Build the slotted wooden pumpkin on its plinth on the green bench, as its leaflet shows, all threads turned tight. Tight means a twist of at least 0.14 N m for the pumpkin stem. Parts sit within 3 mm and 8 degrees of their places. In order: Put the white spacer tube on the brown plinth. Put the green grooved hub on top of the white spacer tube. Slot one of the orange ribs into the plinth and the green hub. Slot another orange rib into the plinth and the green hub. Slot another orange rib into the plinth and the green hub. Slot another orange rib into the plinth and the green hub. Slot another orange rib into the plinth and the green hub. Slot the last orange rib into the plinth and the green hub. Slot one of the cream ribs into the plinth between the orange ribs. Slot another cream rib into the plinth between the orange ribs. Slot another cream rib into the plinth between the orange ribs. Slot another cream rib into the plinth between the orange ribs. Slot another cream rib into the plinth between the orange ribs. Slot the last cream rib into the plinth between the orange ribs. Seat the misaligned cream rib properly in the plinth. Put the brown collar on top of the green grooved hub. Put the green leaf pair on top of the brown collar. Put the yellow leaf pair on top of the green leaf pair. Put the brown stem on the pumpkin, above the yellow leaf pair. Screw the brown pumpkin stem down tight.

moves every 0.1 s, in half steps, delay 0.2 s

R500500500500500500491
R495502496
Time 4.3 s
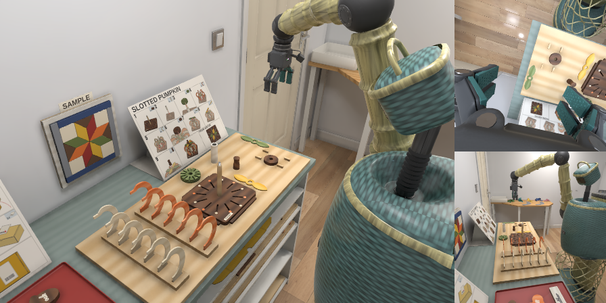C534 R553634564500600500442500419112e577539452

R486508492500500500473
R463522480
R431540466500500500467e491504496
R406556453e489506497
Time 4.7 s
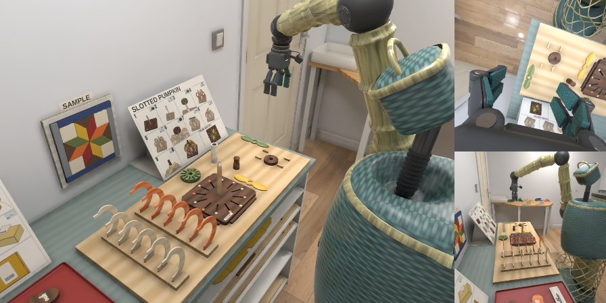C534 R550635562500600500442500419084e576540451

R394564446500500500482e486506504
R388568443e484508509
R385568442e477512511
R386570439e475514521
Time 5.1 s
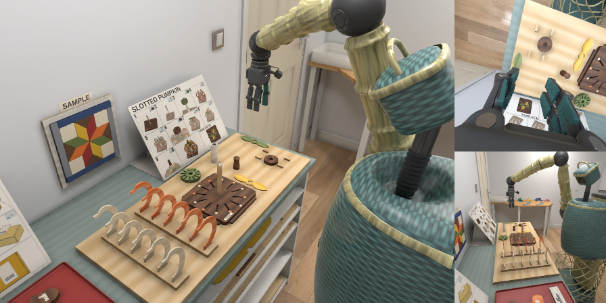C534 R529648552501600500442501419052e572541451

R384570440e483512538
R392566445e474518534
R404560450e474520534
R427542462e478516526
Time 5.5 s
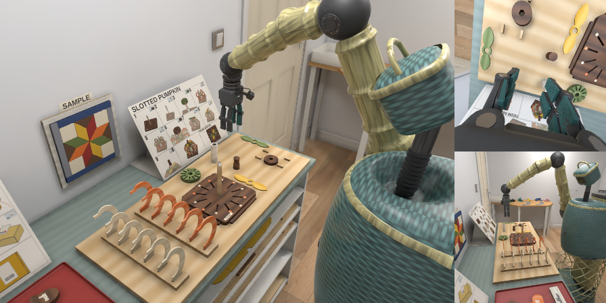C534 R504663539501600500442501419052e566545455

R457522479
R482510489
hold
R500500500
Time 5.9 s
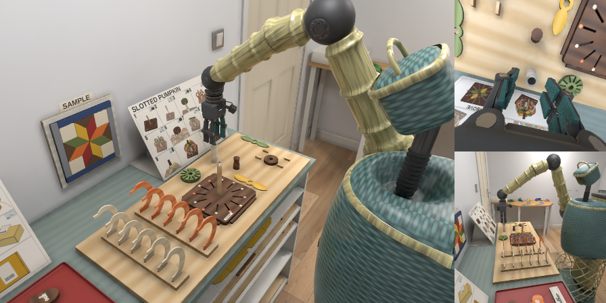C534 R491671533501600500442501419052e560549460

hold
R500500500500500500495
R500506500
R502516499500500500488
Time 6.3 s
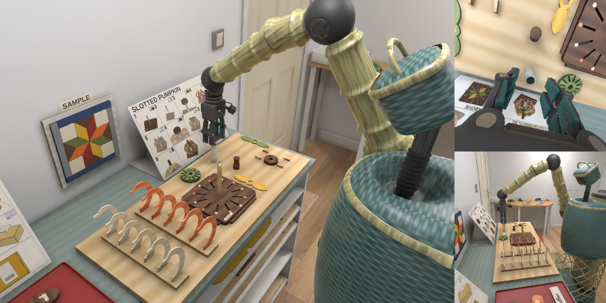C534 R491671533500600500442500419052e560549460

R502530499
R502540499501500502495
R500540500
R500532500
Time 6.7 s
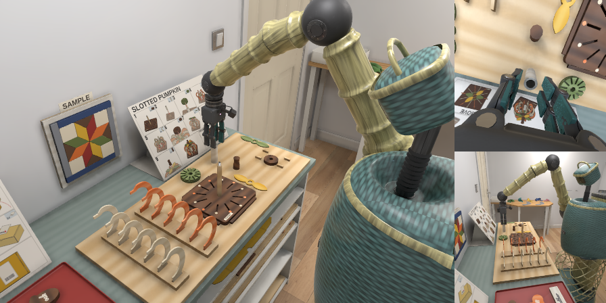C534 R491676532500600500442500419037e559550461

R502520499
hold
hold
R499498498500500500464
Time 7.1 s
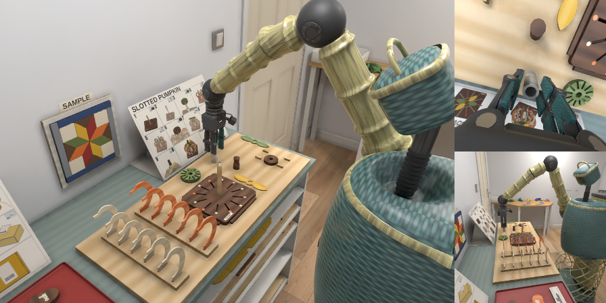C534 R491682532500600500442500419036e557552463

hold
R500500500
hold
hold
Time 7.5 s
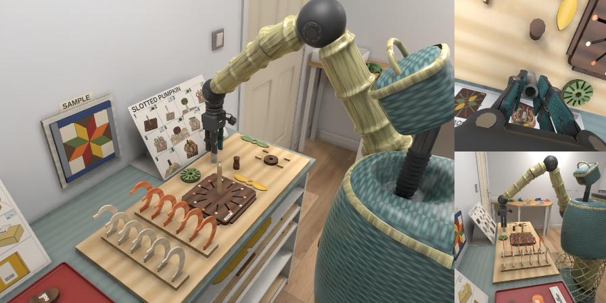C534 R491682532500600500442500419023e557552463

hold
R500490500
R500474500
R501444497
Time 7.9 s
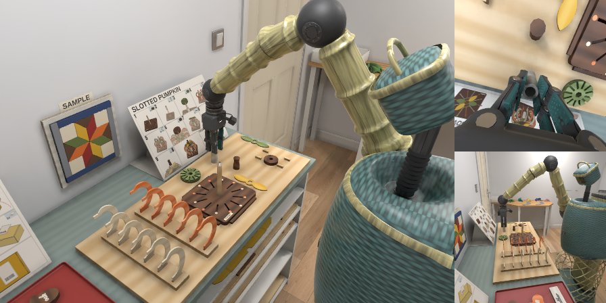C534 R491682532500600500442500419023e557552464

R501418490
R503402470e559462477
R505400449
R507400429e574458459
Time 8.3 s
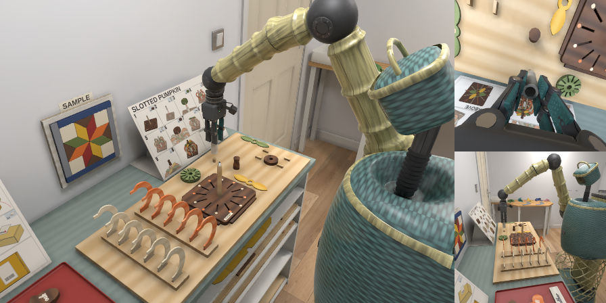C534 R491668531499600501442500419023e562548459

R508404410e582460459
R510416402e582464466
R513436402e570472466
R509466416e565478504
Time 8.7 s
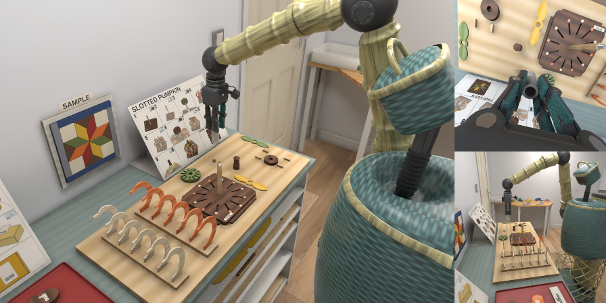C534 R493647514499600502442501419023e578539450

R505488430e570482564
R507498440e567486591
R509500432e559492586
R509500412e550498570
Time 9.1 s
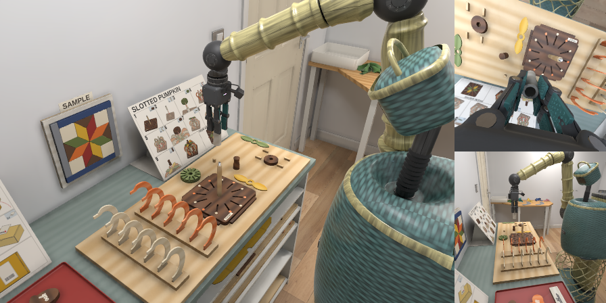C534 R495640496500600502442501419023e594533451

R506500415e533500545
R507504436e518500527
R503508461e510502524
R502508483e503504526
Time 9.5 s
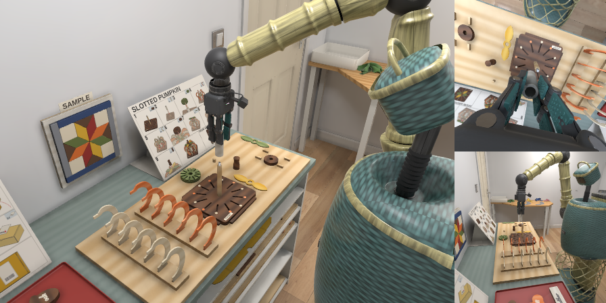C534 R496640480499600502442501419023e604532465

R500506496e502504527
R499504498498500501500e502504527
Re504504519
hold
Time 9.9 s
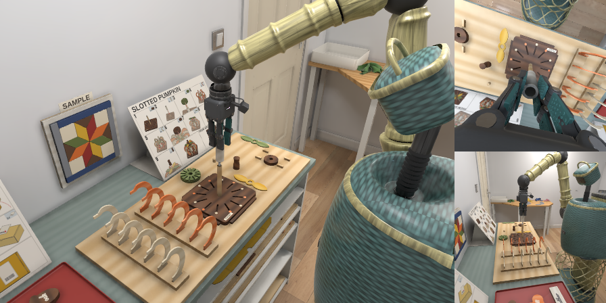C534 R497642476500600501442500419023e605533470

hold
hold
R500502500e499502510
R500504500502500499500e498504520
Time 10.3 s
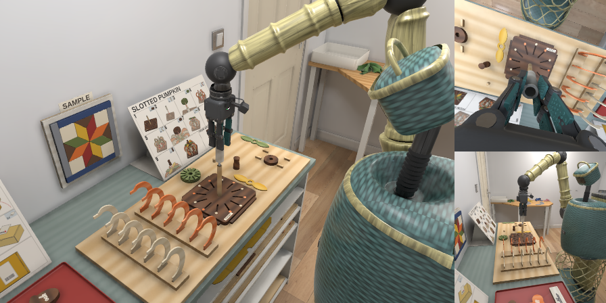C534 R497642476499600500442500419023e606533472

R499510503e494506525
R498516501e493508523
R499518498e492506514
R499516498
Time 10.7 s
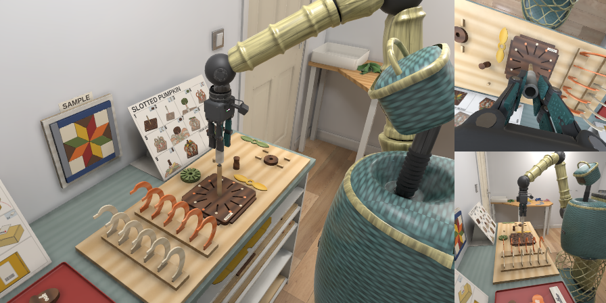C534 R497644476500600501442501419023e605534476

R500516500
R500516500
R502512499
R502508499
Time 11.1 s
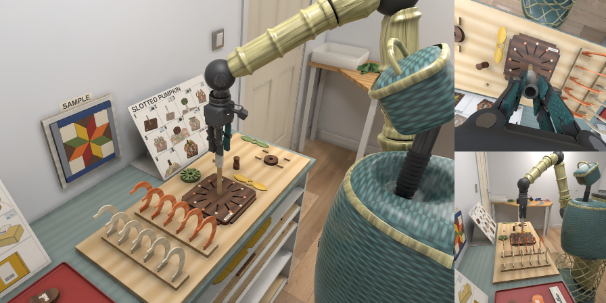C534 R496648476500600501442501419023e603535478

hold
hold
hold
R500502500
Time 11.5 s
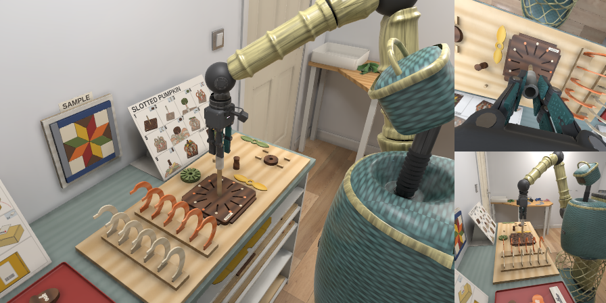C534 R497649476500600501442501419023e603535478

R500506500
R499518498
R499532498
R500546500
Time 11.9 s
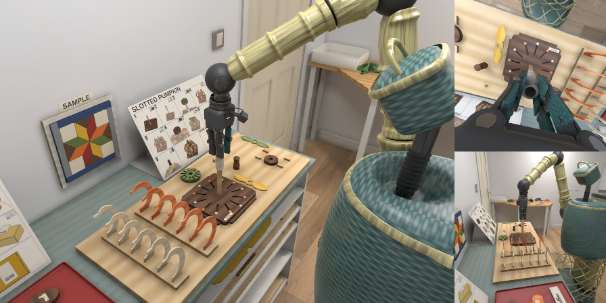C534 R497650476500600501442501419023e602535478

R500556500
R500562500
R500564500e464514510
R500562500
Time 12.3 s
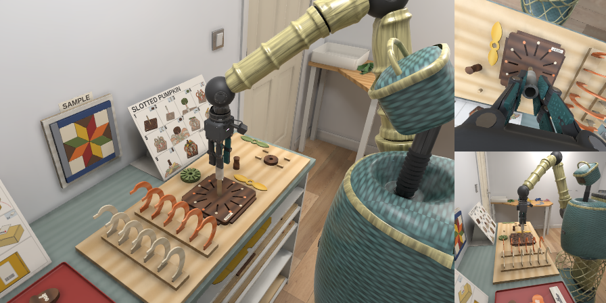C534 R497661476500600501442501419023e597537478

R500560500500500500500
R500548500
R502538499
R502522499
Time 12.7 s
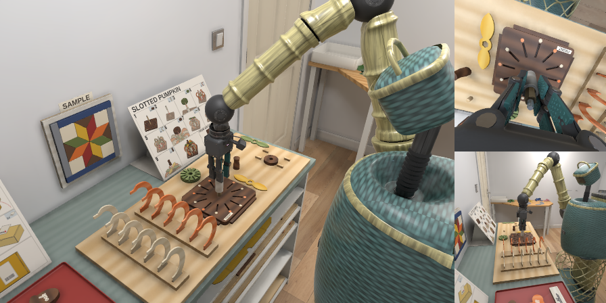C534 R496675476500600501442501419023e589540479

R500510500
hold
hold
R500504500500500500521
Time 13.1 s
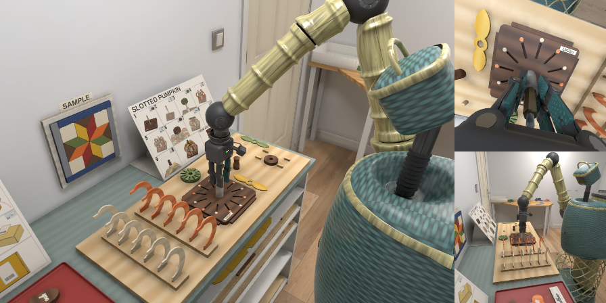C534 R497679476500600501442501419023e585541479

hold
hold
hold
hold
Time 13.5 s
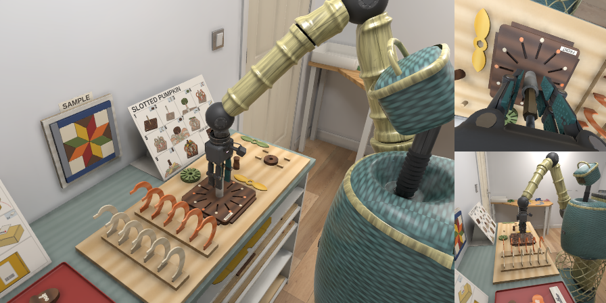C534 R497679476500600501442501419043e585541479

hold
hold
hold
R500484500
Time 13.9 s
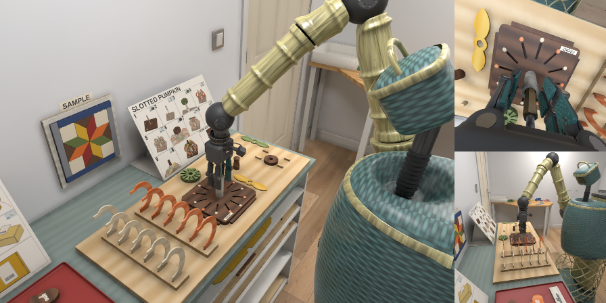C534 R497679476500600501442501419044e585541479

R498466501500500500505
R492450507
R482444517500500500522
R461462541e498510529
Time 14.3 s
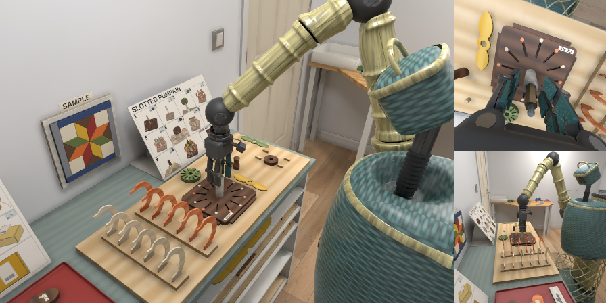C534 R496674477500600501442501419048e587540479

R442492564499500498525
R429534581
R427566582500500500519
R430578578
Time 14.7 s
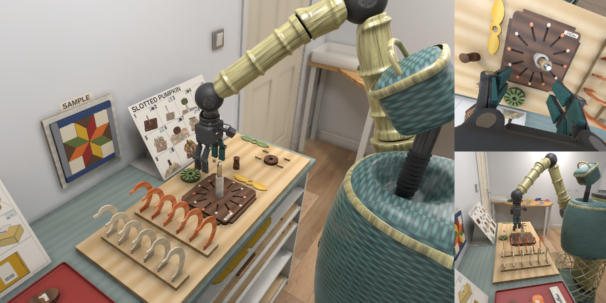C534 R486669487500600500442501419085e587542484

R433576576e425560551
R450558557
R471538533
R486516513
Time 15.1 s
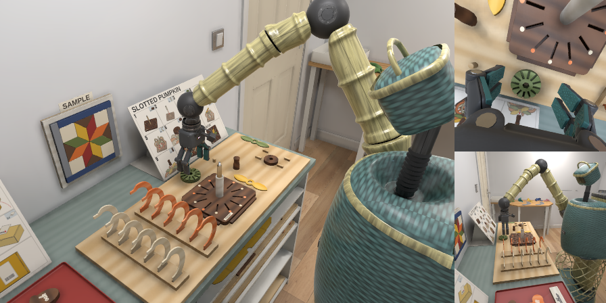C534 R472684504501600500442501419097e569555496

hold
hold
hold
hold
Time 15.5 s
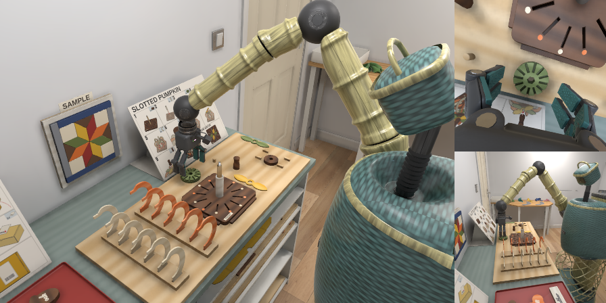C534 R469688507500600500442501419097e564559498

hold
R502510499498500501497
R501520497498500501492
R501530497
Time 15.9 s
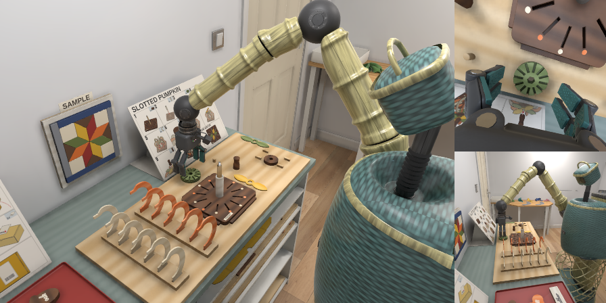C534 R469688507500600501442501419097e565559498

R501534497500500500496
R501530497
R500522500
R500512500
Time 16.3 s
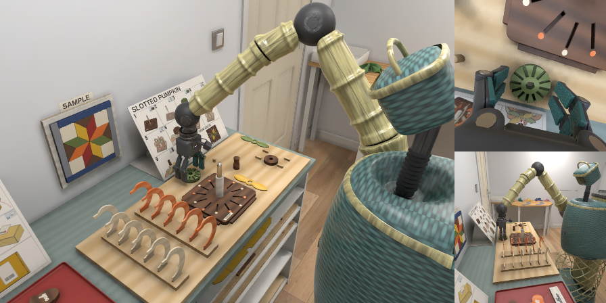C534 R469695507500600500442500419086e562561499

hold
hold
R500498500501500502460
R500500500500500500460
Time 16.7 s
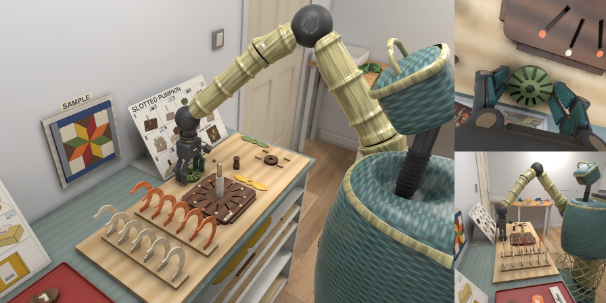C534 R469697507500600500442500419086e560562499

R500500500500500500460
R500502500500500500490
R500500500500500500490
R500500500500500500490
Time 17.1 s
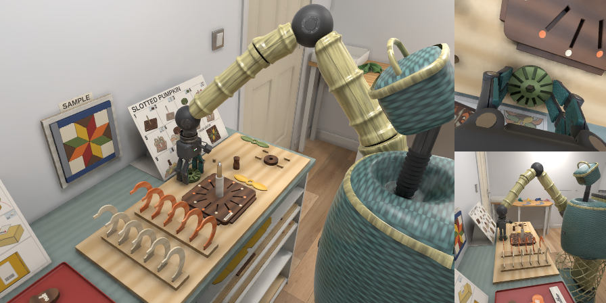C534 R469697507499600500442500419074e561562499

hold
hold
hold
hold
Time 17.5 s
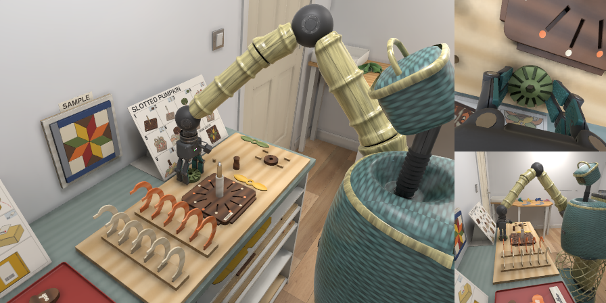C534 R469697507500600500442500419074e561562499

R500488500
R500470500
R500436500
R504410495e543468491
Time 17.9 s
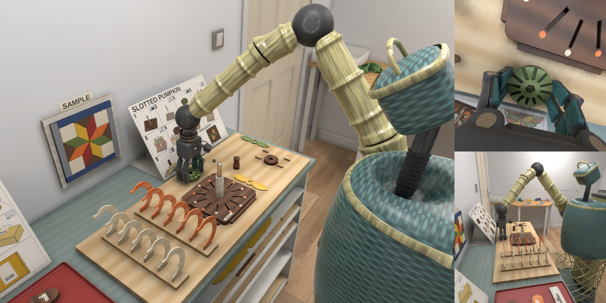C534 R469695507499600500442500419074e561561499

R517396481500502500500e557456483
R533394465e566448471
R550394443499502498500e580442458
R563398426499504498500e589442450
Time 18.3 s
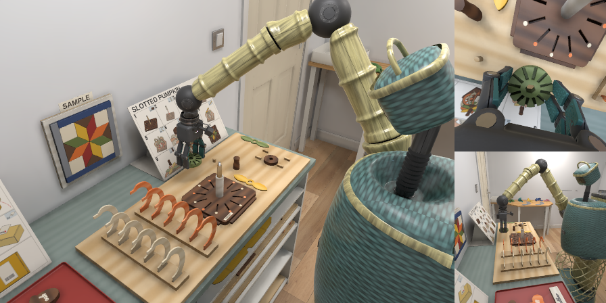C534 R472675504499600500441499419074e571554497

R573420418499504498500e585448448
R574448420499504498500e574458452
R565480425499504498500e559468459
R558498433499504498500e544478465
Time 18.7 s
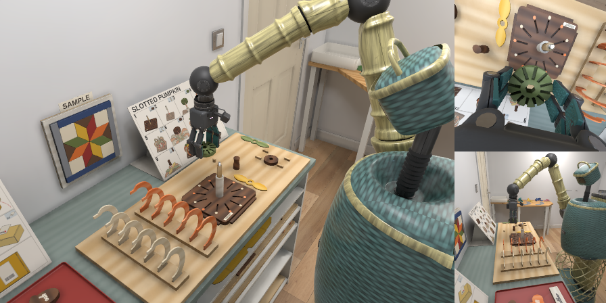C534 R486656488498600500439499421074e589541486

R539506456
R520508479
R505508493
R499506498
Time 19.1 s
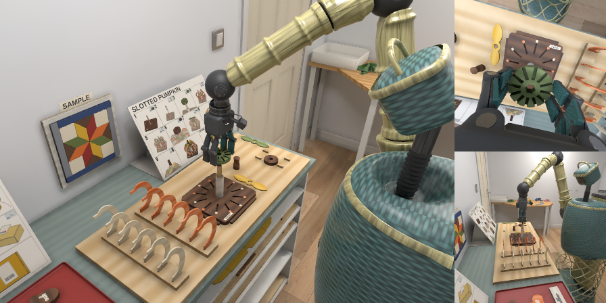C534 R496655476499600501438500422074e600536478

hold
hold
hold
R500502500500502500500
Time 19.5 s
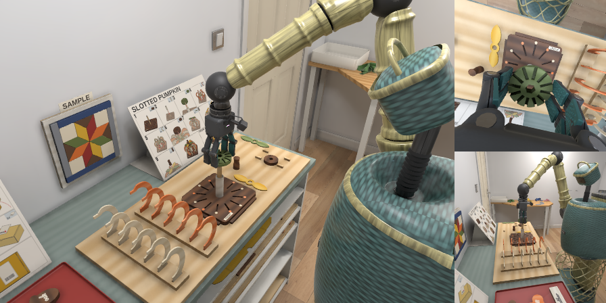C534 R497656476499600500438500422074e599536478

R500504500
R500510500
R500514500
R500516500
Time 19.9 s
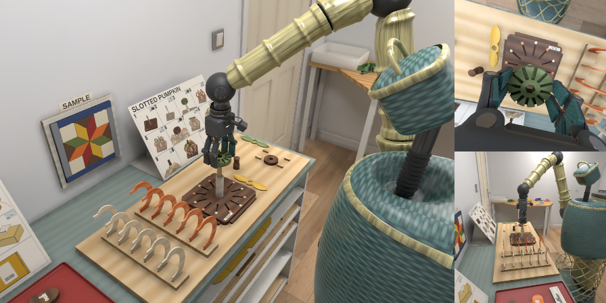C534 R497657476499600500437499422074e599536477

R500516500
R500516500
R502516499
R502512499
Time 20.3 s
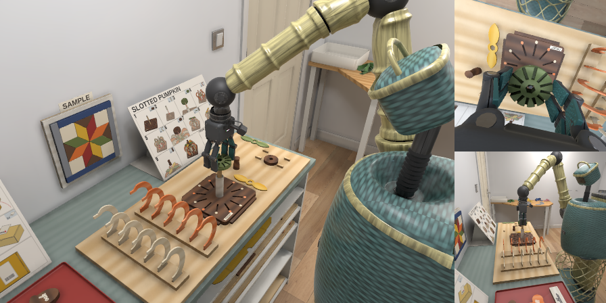C534 R497661476499600500437499422074e597537478

R502508499
hold
hold
hold
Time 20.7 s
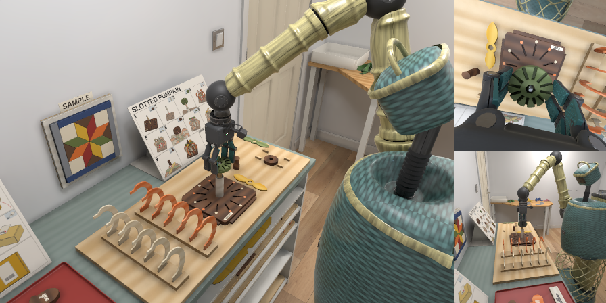C534 R497663476499600500437499422074e596537478

R500502500
R500506500
R502514499
R502520499
